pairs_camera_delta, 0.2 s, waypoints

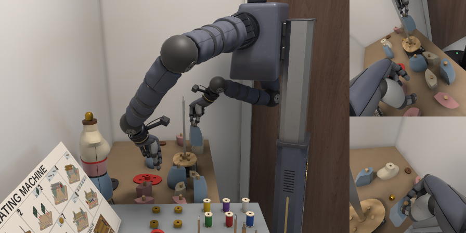R 88 31 1552, -15 97 18, -52 -23 82, 1, tips 15 34 124, 16 56 125, 7 45 64, -10 43 57, -22 42 52. L -56 166 1205, 29 92 26, -9 29 -95, 20, tips 15 -22 125, 15 -72 125, 6 -43 74, -10 -40 66, -22 -39 60. Base. Camera 680, -3 -96 -29

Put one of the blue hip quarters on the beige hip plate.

R: position x=-9 y=+15 z=-35 rotation rx=+0.1 ry=+2.4 rz=+0.8 grip=-1 thumb thumb_x=+1 thumb_y=+8 thumb_z=-2 index index_x=+1 index_y=-7 index_z=-2 middle middle_x=+0 middle_y=+0 middle_z=+0 ring ring_x=+0 ring_y=+0 ring_z=+0 little little_x=+0 little_y=+0 little_z=-1 | L: position x=+0 y=+1 z=+0 grip=-1 thumb thumb_x=+0 thumb_y=+1 thumb_z=+0 index index_x=+0 index_y=+0 index_z=+0 middle middle_x=+0 middle_y=+0 middle_z=+0 ring ring_x=+0 ring_y=+0 ring_z=+0 little little_x=+0 little_y=+0 little_z=+0
